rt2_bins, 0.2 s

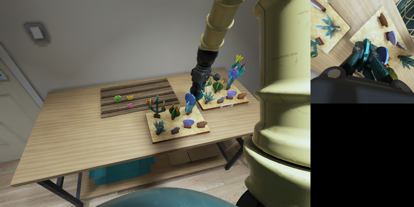R 626 -436 169, 0 1 -100, -41 91 2, 5. Base. Camera 127 -28 701, 66 -23 -71, -33 -94 0

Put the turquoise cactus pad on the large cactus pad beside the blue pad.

0 128 128 128 128 128 128 217 128 128 128
